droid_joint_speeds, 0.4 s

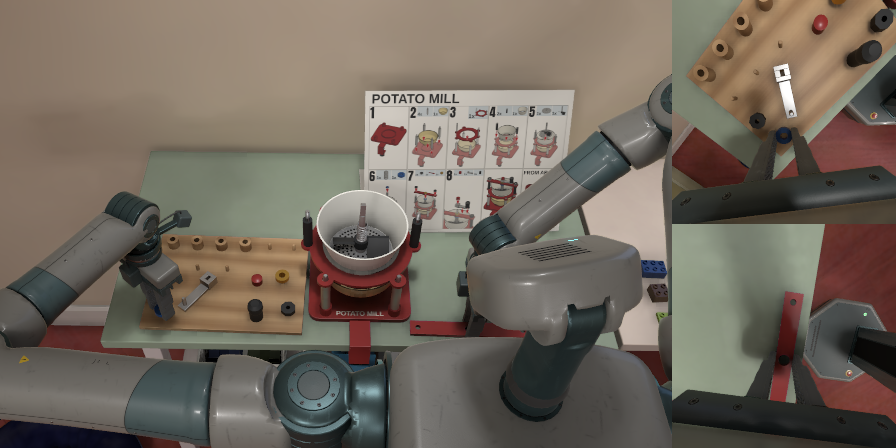R joints 112 9 -129 129 -93 49 23, 406 -35 13, 0 0 -100, -100 -1 0, 30. L joints 91 91 -100 116 86 -82 -13, 414 554 34, 0 0 -100, -63 -78 0, 27. Torso joints 614. Base. Camera -299 214 1131, 65 1 -76, 3 -100 1

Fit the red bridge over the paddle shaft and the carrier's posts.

[0.00, 0.00, 0.00, 0.00, 0.00, 0.00, 0.00, 0.86, 0.18, -0.19, 0.30, 0.18, 0.24, -0.42, 0.37, 0.86, 0.000, 0.000, 0.000, 0.000]
